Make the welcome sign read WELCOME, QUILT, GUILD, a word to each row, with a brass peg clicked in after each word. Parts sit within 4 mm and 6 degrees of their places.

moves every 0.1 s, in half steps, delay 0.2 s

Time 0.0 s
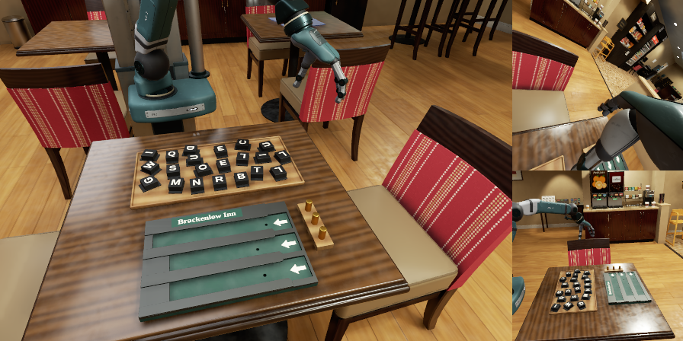C538 R539575427500600500579500439096t515488623i521606624m504606625e444517495

hold
Rm500498500
Ri498500500m500481499
Ri496500500m500456485
Ri495500500m501445462
Rm502459456
Ri498500500m502482469
Rm501496487
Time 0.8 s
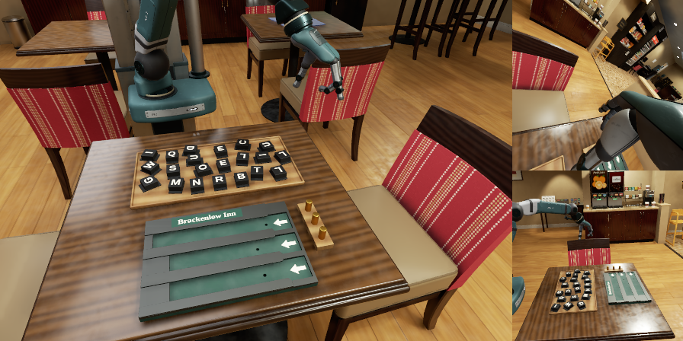C538 R539575427500600500579500439072t515488623i516604624m505545585e444517495

Rm500499494
Rm500500495
R500498500
R500492500e500492500
R500484500e500484500
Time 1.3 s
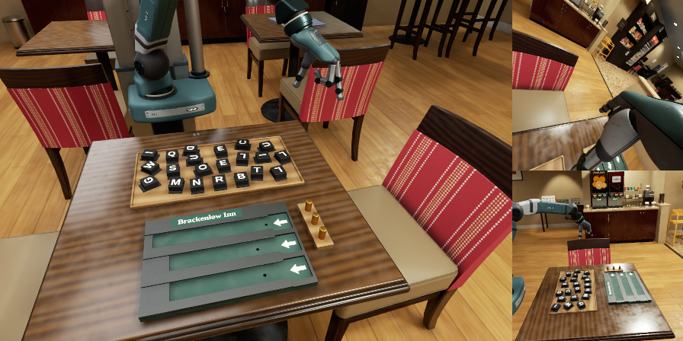C538 R539575427500600500579500439072t515488623i516605624m506544574e444517495

R500476500e500474500
R500470500e500468500
R500462500e500460500
R498454500e500456500
R498448500e500454500
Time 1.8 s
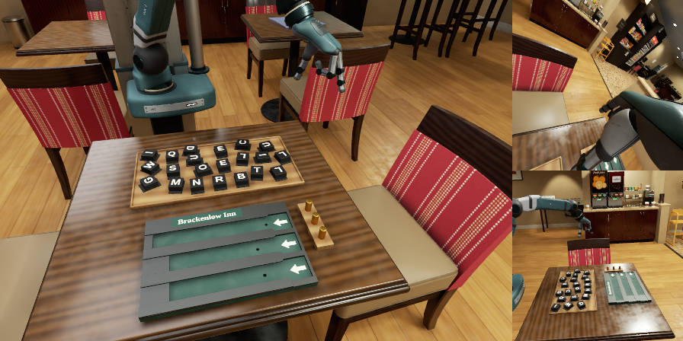C538 R539567427500600500579500439072t515488623i516605624m506544574e444510495

R500446500e500456500
R500448500e500456500
R500454500e500456500
R500456500e500456500
R500458500e500456500
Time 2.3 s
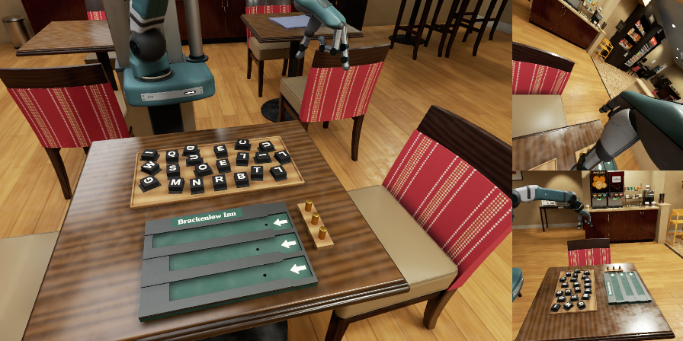C538 R539555427500600500579500439072t515488623i516605624m506544574e443498495

R500456500e500456500
R500454500e500456500
R498458500e500456500
R500456500e500456500
R500456500e500456500
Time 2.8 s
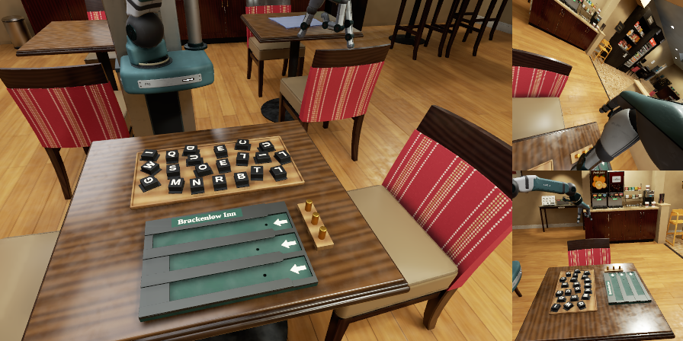C538 R539544427500600500579500439072t515488623i516605624m506544574e443487495

R500458500e500456500
R498458500e500456500
R500456500e500456500
R500454500e500456500
R500456500e500456500
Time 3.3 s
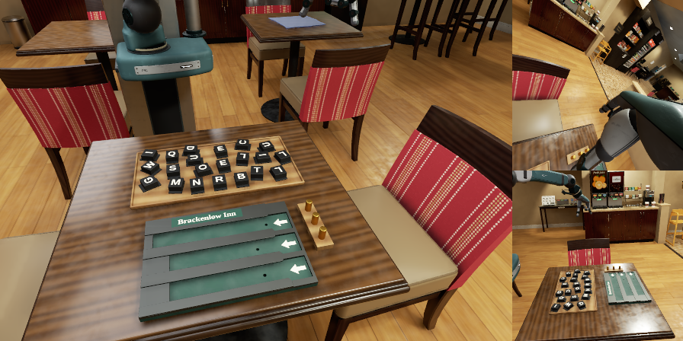C538 R539532427500600500579500439072t515488623i516605624m506544574e443475495

R500458500e500456500
R500456500e500456500
R500456500e500456500
R498454500e500456500
R498458500e500456500
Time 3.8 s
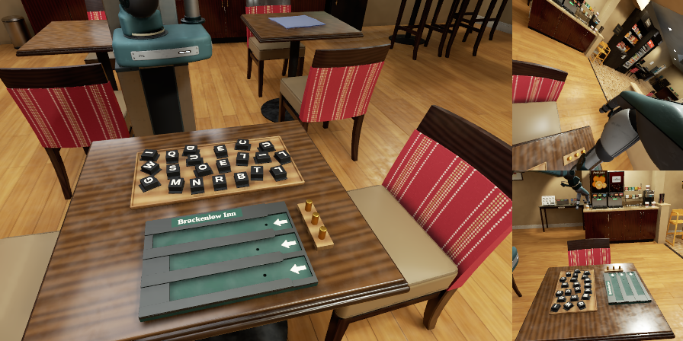C538 R539520427500600500579500439072t515488623i516605624m506544574e443464495

R500458500e500456500
R500456500e500456500
R500456500e500456500
R500456500e500456500
R500456500e500456500
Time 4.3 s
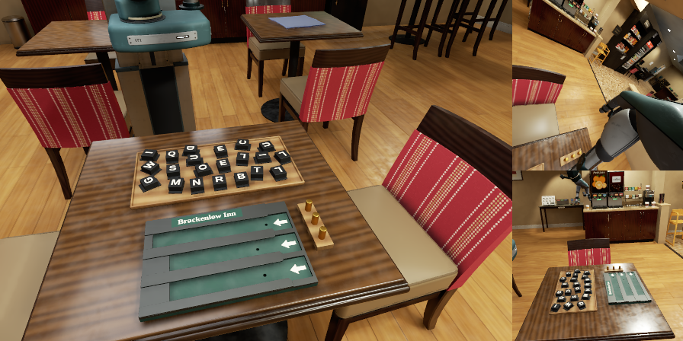C538 R539509427500600500579500439072t515488623i516605624m506544574e443452495

R500456500e500456500
R498456500e500456500
R498456500e500456500
R500460500e500456500
R500466500e500456500
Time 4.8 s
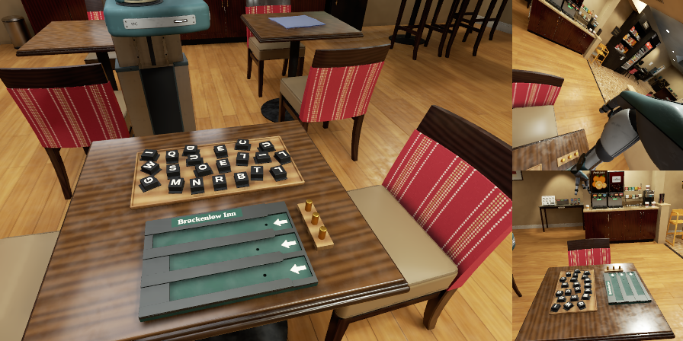C538 R539498427500600500579500439072t515488623i516605624m506544574e443441495

R500476500e500466500
R500484500e500480500
R500492500e500492500
hold
hold
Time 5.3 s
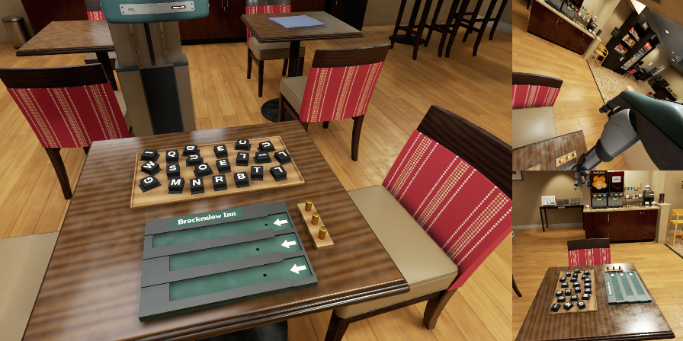C538 R539492427500600500579500439072t515488623i516605624m506544574e444433495

R492508499t500502501i500498501
R484520501498498500500t500512501i499489501
R470542502496498502500i499489501
R454560502494498501500t500512501i500486501
R436582503492496503500t500507499i500487500
R420598501490496503500t500506499i500488500
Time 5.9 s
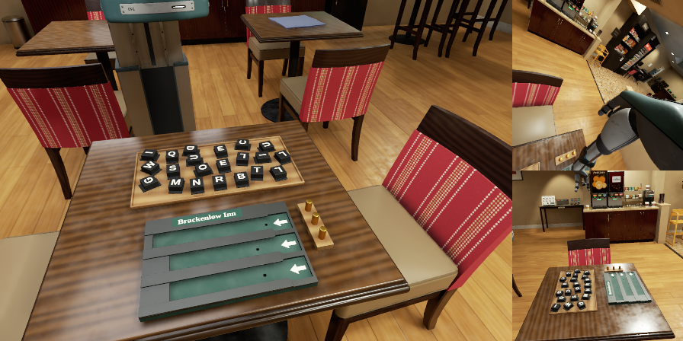C538 R535499427500600498580499440055t515499626i515594625m506544574e440432496

R404616502488496505500t500509500i500496500
R387628503485494507500t500511500i500496500
R373640504483496509500t500511500i501488499m500500499
R363650505483498509500t500501500i500497500m500499500
R357656504483500511500t500503500i500495500m500499500
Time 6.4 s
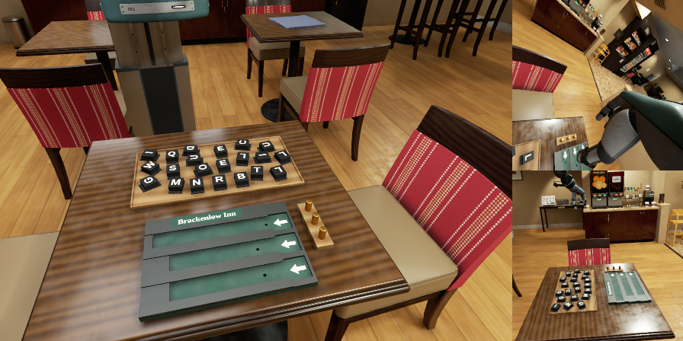C538 R508531427496599485583495444033t515513625i515579625m506544574e433429498

R357660502481500512500t500500499i500504500m500500501
R357660500481502512500t500501500i500503500
R357660500483506513500
R357656500483508515500
R357654500483510517500
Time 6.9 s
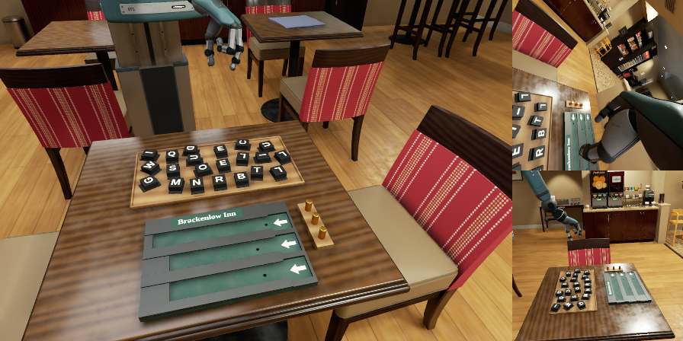C538 R475568428487595471583494444031t515515624i515579625m506543575e439439478

R366646499485512515500
R378638500487514515500
R392626499489514513500
R408614500491512513500
R426596500493510511500
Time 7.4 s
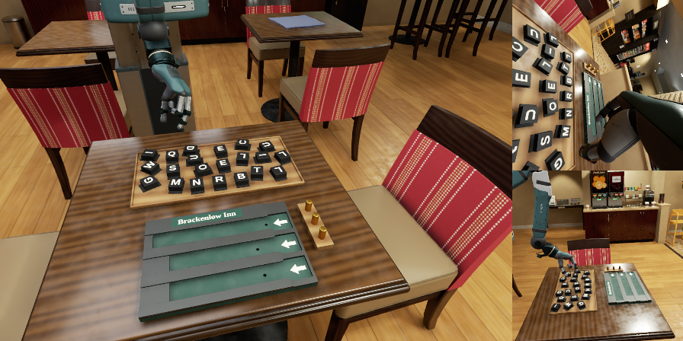C538 R442606429472588462577497437032t515515625i515579625m506544575e437476443

R442578499495508510500
R460554499496506506500
R476534498498504504500
R490516499
hold
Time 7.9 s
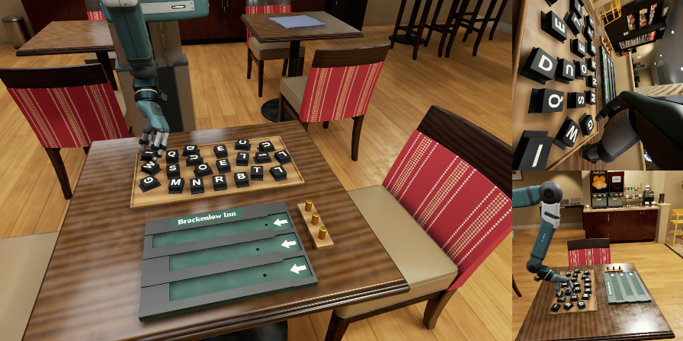C538 R426626429463584460573499431032t515515625i515579625m506544575e428499435

hold
hold
R500506500498498502500
R502514502496494504500
R503518506493492507500
R503518508491490507500
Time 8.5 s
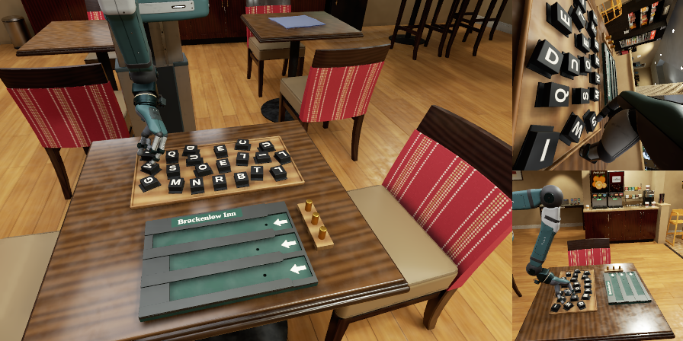C538 R425628429462583459573500432032t515515625i515579625m506544575e428501435

R503518506491490507500
R502518504494494505500t500501500i500499500
R502518502t500505499i500495500m500500498
R500514500t500503500i500496500m500500499
R500510500500500500500t500504500i500496500
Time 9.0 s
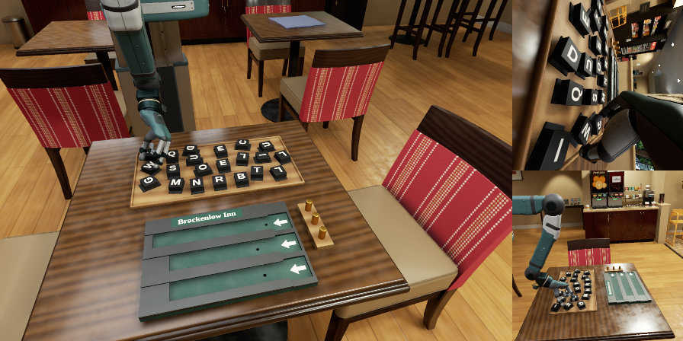C538 R426633430460578451578500437031t515515625i515579625m506544575e429510434

R500506500t500504500i500496500m500500501
R500504500t500504500i500495500
Rt500504500i500495500
R500502500t500500499i500499500
Rt500504499i500496499m500500499
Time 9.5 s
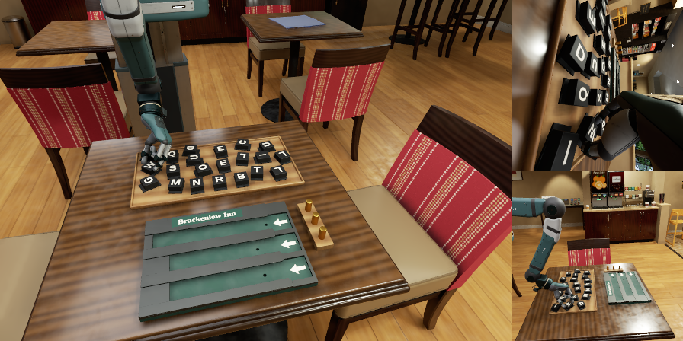C538 R426635430461578451578500437022t515521625i515572626m506543574e429511434

Rt501506499i501494499m500500497
hold
Rt501506499i501494499m500500497
Rt500506499m500500497
Rm500500497
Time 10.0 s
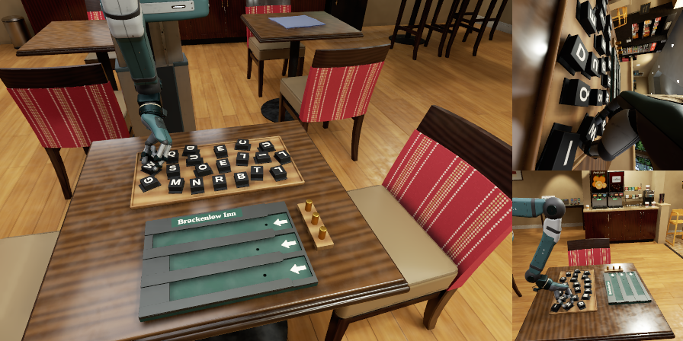C538 R426635430461578451578500437021t515522624i516571625m506544571e429512434

R500500500502502498500m500500497
R500500498509508493500
R498500496515516485500t501506499m500500497
R499498494522526480500
R497498494529538470500
R495498492531550462500i500494499m500501499
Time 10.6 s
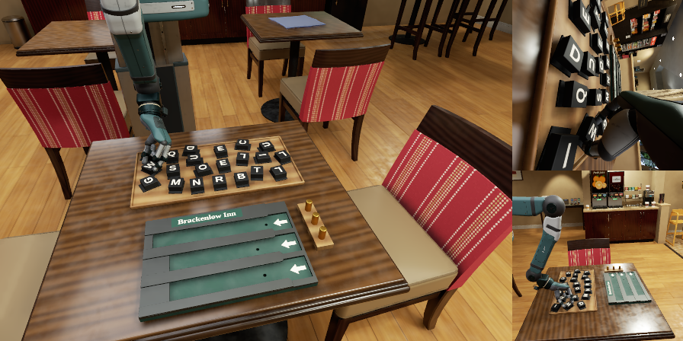C538 R426635430463585463571499429021t515522624i516571625m506544566e428506434

R493498491528562454500
R493498493524570450500
R492498495518576447500
R490500497510578447500
R490500499502576446500
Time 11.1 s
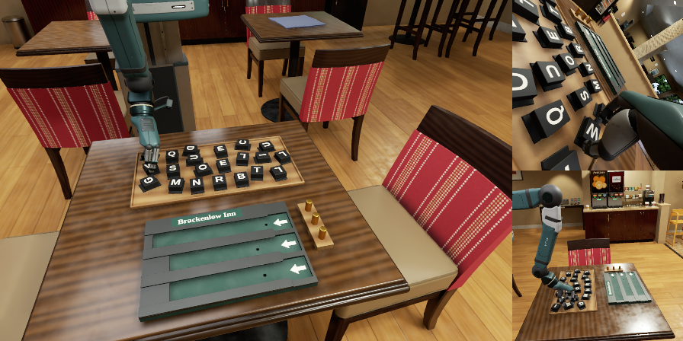C538 R425635430492600498521499402021t515522624i515571625m506545565e422497434

R490502501496572448500
R490502503492560455500
R492502505489546463500
R496502504492530475500
R498502502493518485500
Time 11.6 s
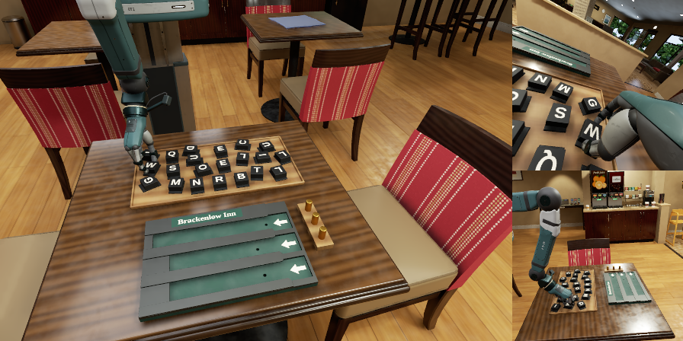C538 R425635429529595490467500406021t515522624i515571625m506545565e417504433

R498490500497508494500
R502478500
R513464491500496500500
R530458482502490500500
R551464468504484500500
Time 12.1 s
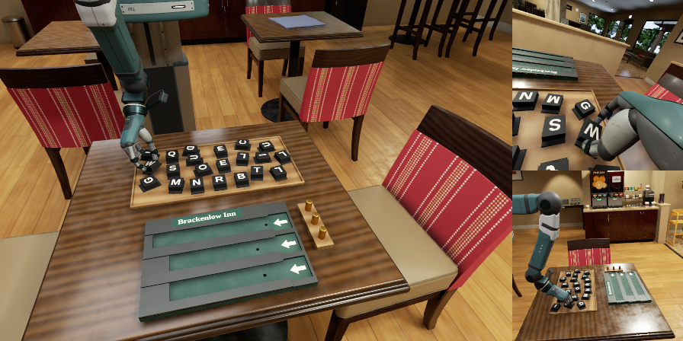C538 R426631429537591483457500410021t515522624i515571625m506545565e417502433

R572478456504480500500
R595490442504476500500
R616496431506472500500
R633498421508472501500
R643498416508472503500
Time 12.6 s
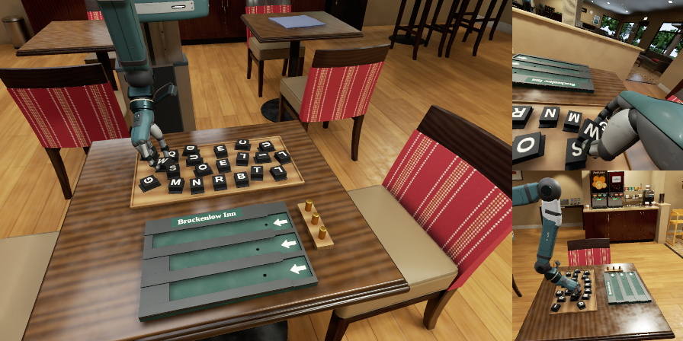C538 R442626419538592492472503404021t515522624i515571625m506545565e432490437

R648498414506474502500
R648498414506476502500
R645498416508480503500
R643498416506482502500
R633500423506486502500
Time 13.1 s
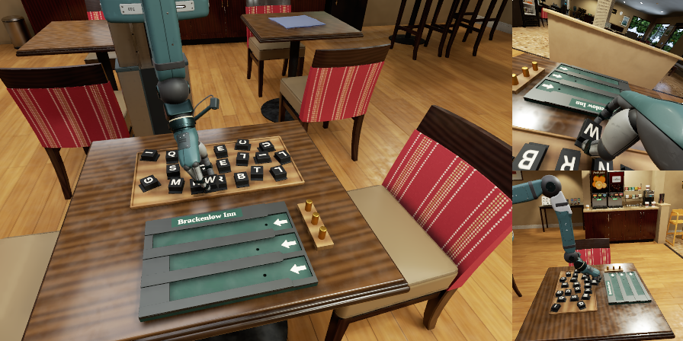C538 R479626397536593507495509401021t515522624i515571625m506545565e450491444

R618500432504488502500
R593504445504490502500
R572508456
R547510470500496500500
R530510480500498500500
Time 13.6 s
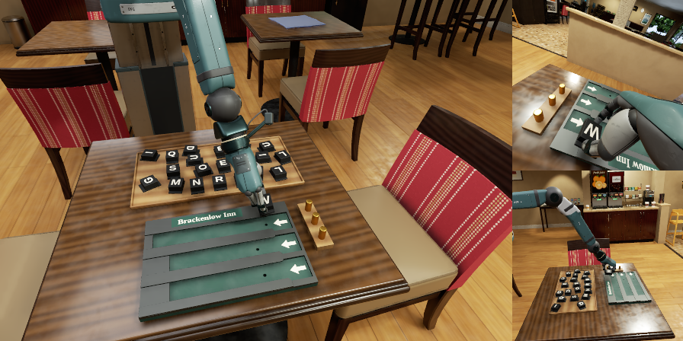C538 R510626380532593516507515401021t515522624i515571625m506545565e459506446

R513506491
hold
hold
hold
hold
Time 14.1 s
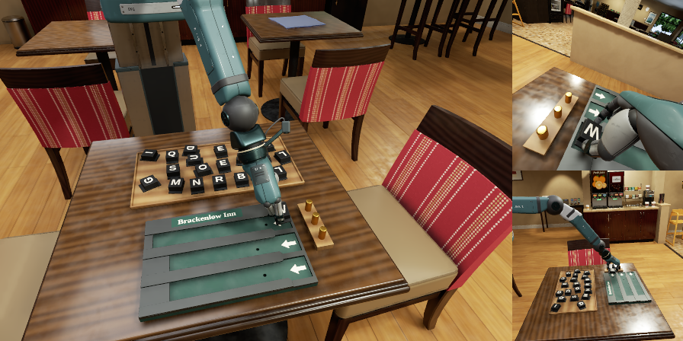C538 R515627377532593517508515401021t515522624i515571625m506545565e460511447

R500510498502500502500
R498518496506498504500
R498522498
R500516498
R500510500
R500504496
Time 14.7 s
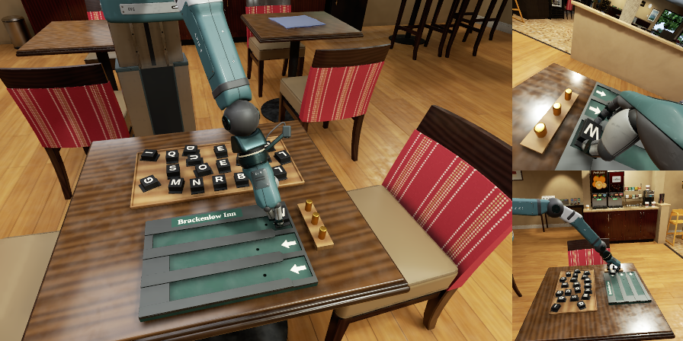C538 R515631376530594519508518402021t515522624i515571625m506545565e459516447

R498502496498500498500
R498502496494500496500
R498502500491502493500
R500504502487502489500
R500506504483502487500
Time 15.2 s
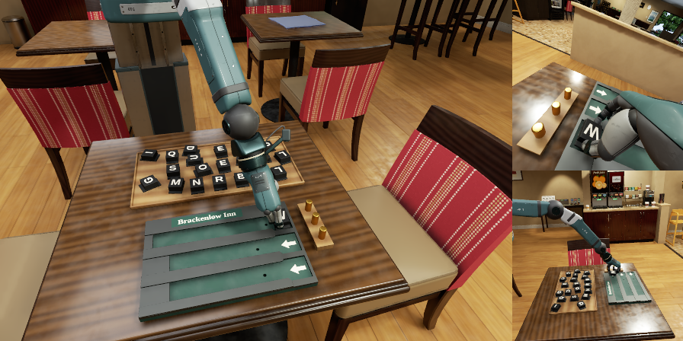C538 R515632376532593516508514401021t516521624i515570625m506545565e459516447

R501508506483500487500
R503510506489500491500
R504508504495500494500
hold
hold
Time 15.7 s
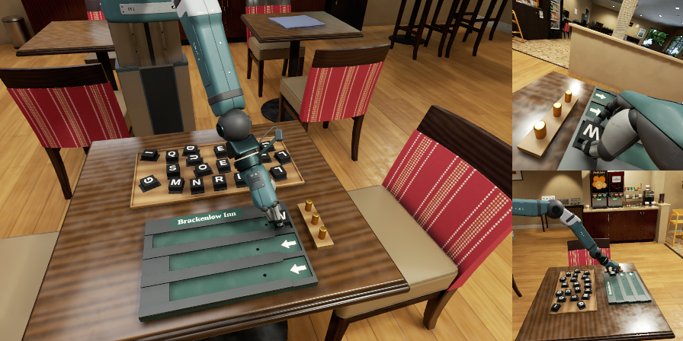C538 R516633377540591505508502400022t515521624i515570625m506545565e460516447

R500502500500500500500
hold
Rt500506499i501496499
Rt500502500i500499500
R502500500t500499500i500501500
Rt500497500i500503500
Rt500497500
R502498498498492506500i500502500
R502494498497486512500t500499500i500502500m500499503
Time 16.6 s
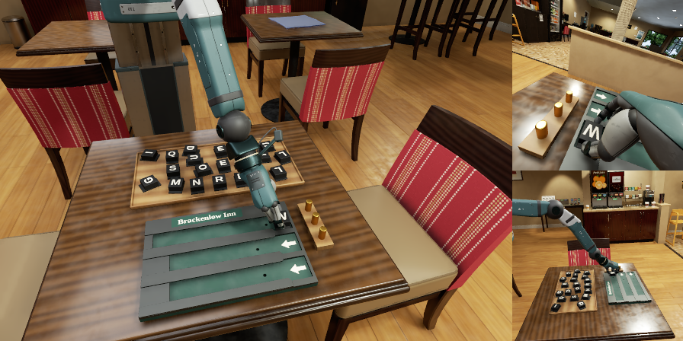C538 R516634377541591504508501400025t515518624i515573625m506545565e460517447

R502492500497482516500i500502500m500499505
R504492500497482516500t500506500i500496500m500499509
R502496500497488510500t500505500i500496500m500500507
R502500500t500505500i500496500
R500502500t500499500i500496500
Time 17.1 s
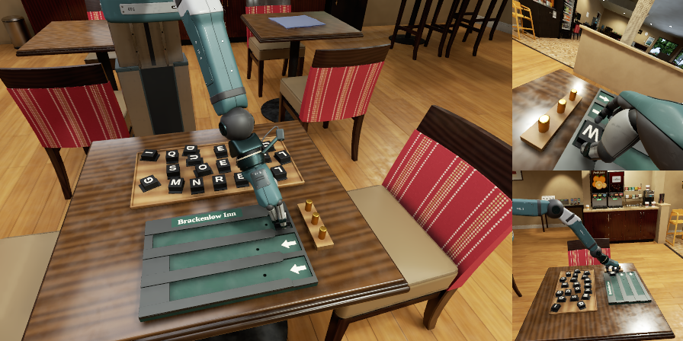C538 R516632377530595506521500402022t515520624i515572625m506543573e460515447

Rt500502500i500498500
Rt500507499i500495499m500500497
hold
Rt500508499i500495499m500500497
Rm500500497
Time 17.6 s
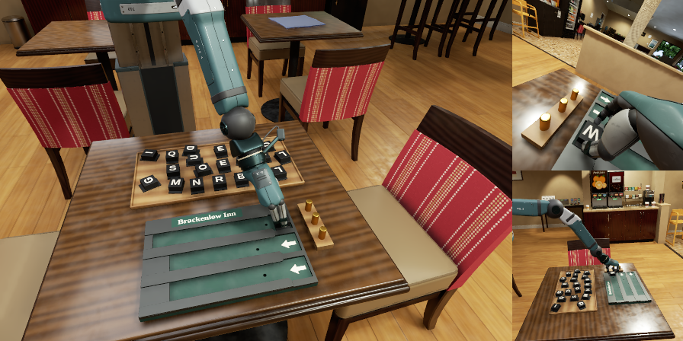C538 R516633377530595506521500402021t515521624i515570625m506543571e460516447

Ri501494499m500500497
Rm500500497
hold
R494500498m500500497
R490500495500500502500
R486500495
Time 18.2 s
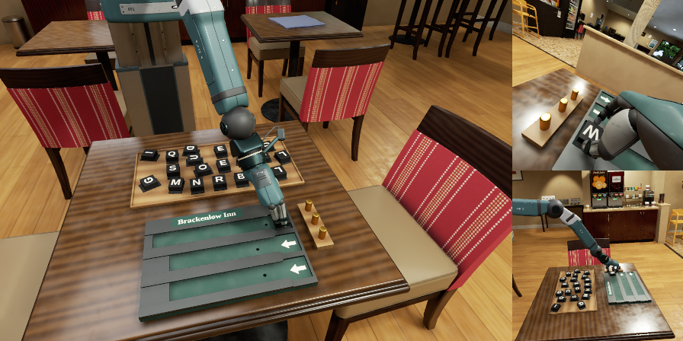C538 R516633377530595506521500402021t515521624i515570625m506544567e460516447

R484500495500500502500m500501498
R471500492498500504500
R459500489498500506500
R457500488500500506500
R463502491500500506500
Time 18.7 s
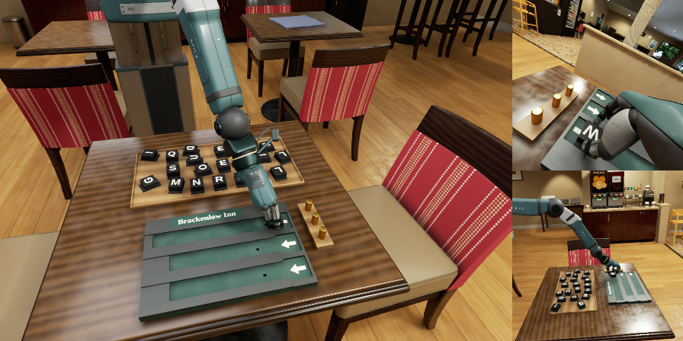C538 R510633375527596505521500402021t515521625i516569625m506545564e458514446

R471502492
R478502494
R488502497500500502500
R494502498
hold
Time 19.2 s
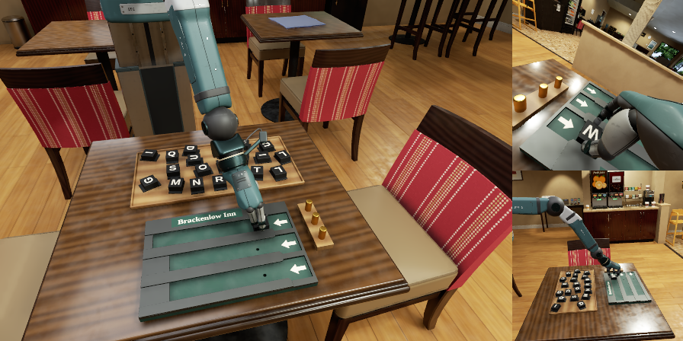C538 R503633374524597505521500402021t515521625i516569625m506545564e455512444

hold
Rt500506499i500497499
R500502498t500502500i500499500
R500506498t500499500i500501500
R498510498t500497500i500503500
R498510500t500497500i500504500
hold
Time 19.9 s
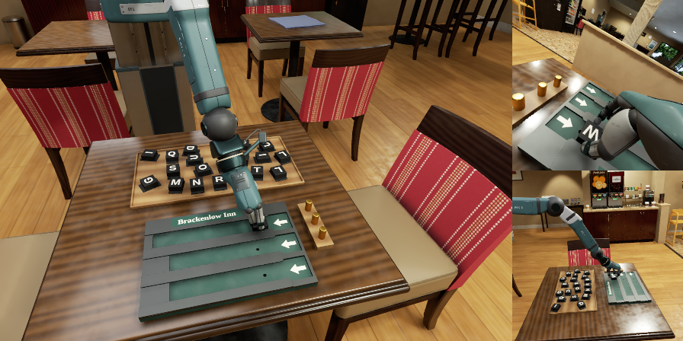C538 R503633373523597505521500402025t516518625i515571625m506545564e455513444

Rt499498500
Rt499497500
R500504500
R500496502t499497500
R498488504t499493500i500505500m500500502
R495478510t499496500m500499505
R490472521t500499500m500500506
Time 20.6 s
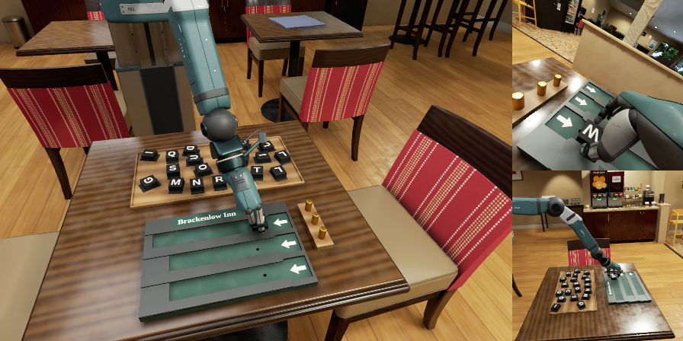C538 R503632374523597505521500402032t515513624i515576625m506544565e455512444

R480466545500498500500i500502500m500500506
R472462568t500502500m500500505
R462470593500496500500
R455482613500496502500m500500502
R450494624500494502500m500500501
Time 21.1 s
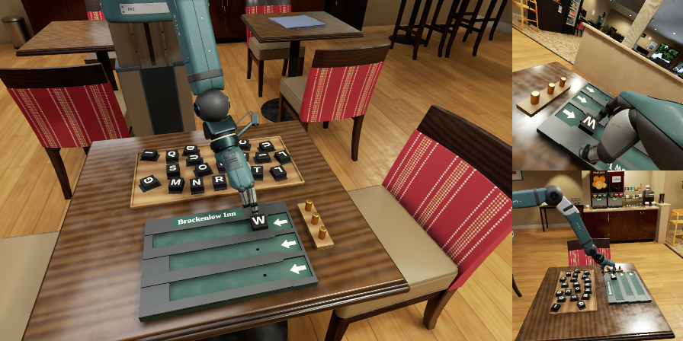C538 R497624387523597505522499402032t515514624i515579625m506544573e455495445

R447500626
R449502626502494502500
R452504622502494502500
R459510603502494502500
R467518584
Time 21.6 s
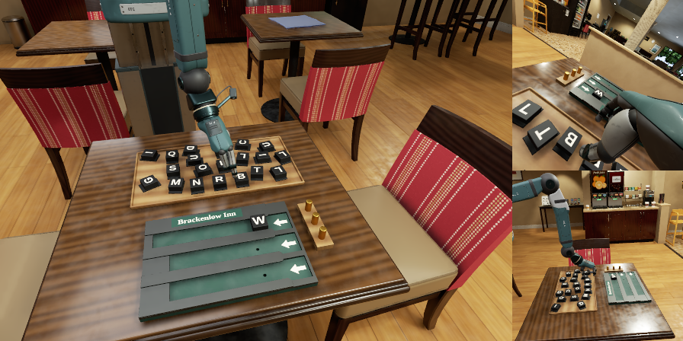C538 R482624422522597505527499404032t515514624i515579625m506544574e457486449

R477520558500496500500
R487516537500498500500
R495508518
hold
hold
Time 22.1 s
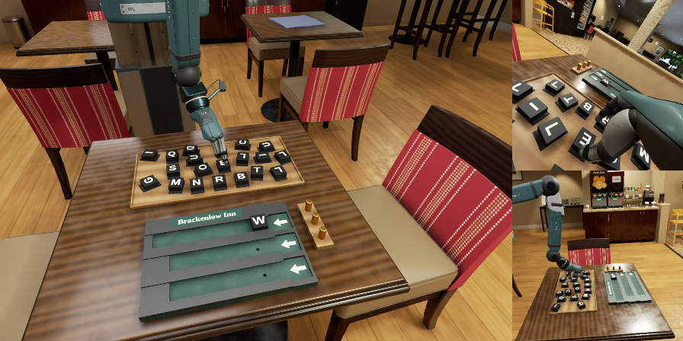C538 R478627433522597506529500404032t515514624i515579625m506544574e459489449

hold
R500512500
R500522500t500501500
R500526500t500505500i500496500m500500499
R500524500t500504500m500500501
R500520500m500499500
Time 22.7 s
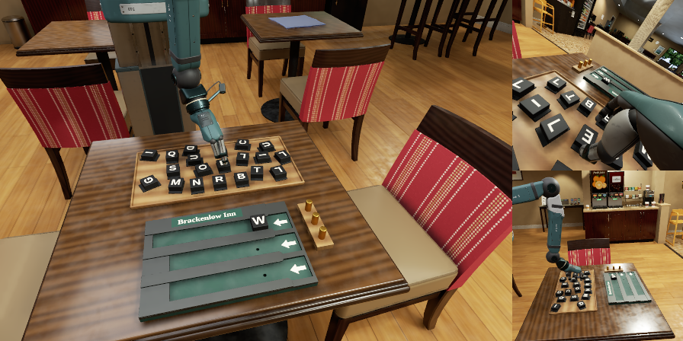C538 R478630433522597506529500404032t515515624i515579625m506544574e459493449

R498516500t500504500i500496500m500500501
R500510500t500504500i500496500
Rt500504500i500496500
Rt500504500i500496500
Rt500501500i499500500
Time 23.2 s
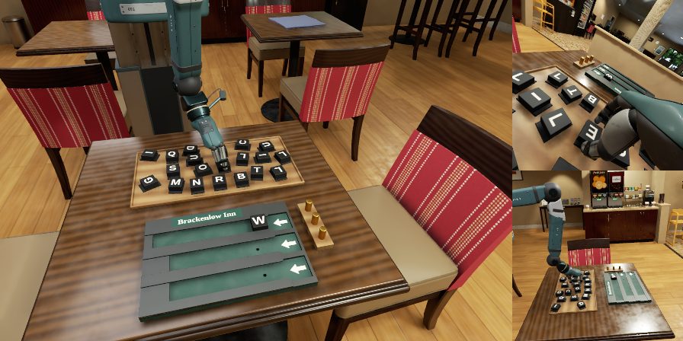C538 R478634433522597506529500404021t515521625i515572625m506544574e460496448

Rt500504499i500496499m500500498
Rt500506499i501494499m500500497
Rt500507499i501493499m500500497
Rm500500497
R498498500m500500497
R500488498m500500497
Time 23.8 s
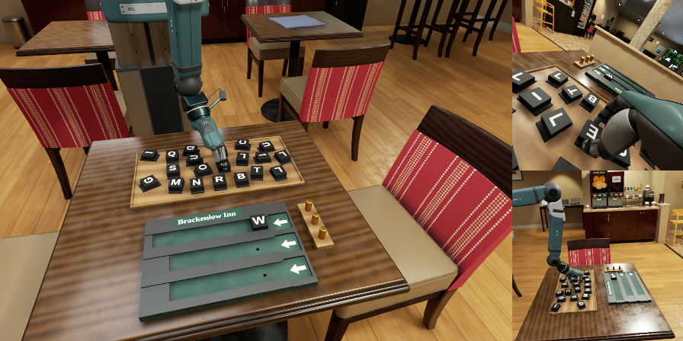C538 R478634433522597506529500404020t515522624i515571625m506544571e460496448

R502474496m500500497
R509460487
R520454472502500500500m500500497
R536460449504502500500
R550474428506504500500
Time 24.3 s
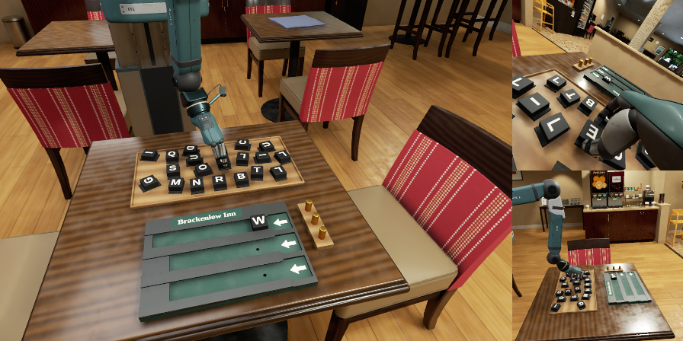C538 R479628431522597506529500404020t515522625i515571625m506544567e459489449

R562488407506504500500
R571496393508504501500
R576498386508504501500
R578498386508504501500
R574500388508506501500
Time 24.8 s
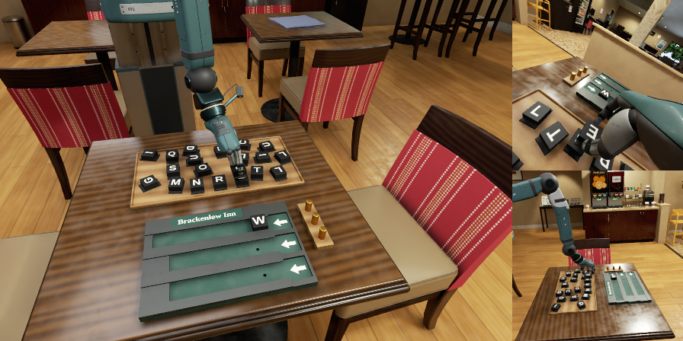C538 R494624409521597512526506404020t515522625i515571625m507544565e459488449

R571500393506506500500
R560506407504504500500
R548514426504504500500
R532518448
R519516467
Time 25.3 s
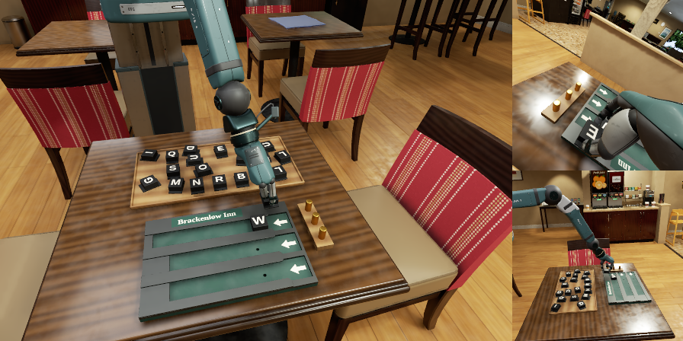C538 R513625381520596518522513403020t515522625i515571625m507544565e460505447

R507510485
hold
R500500500
hold
R500502500
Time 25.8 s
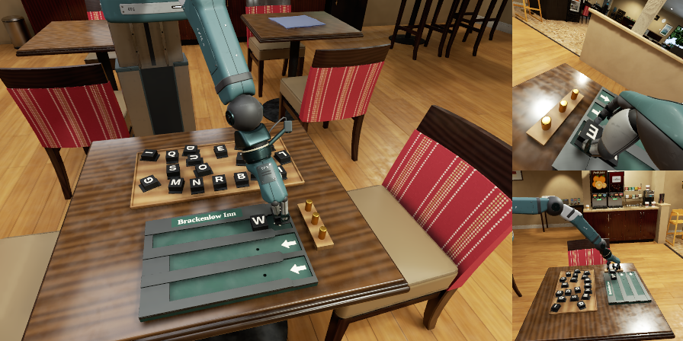C538 R516627377521596518521513403020t515522625i515571625m507544565e460512447

R502510500
R504518498502500500500
R504520498
R502516498
R500510500
R500504498
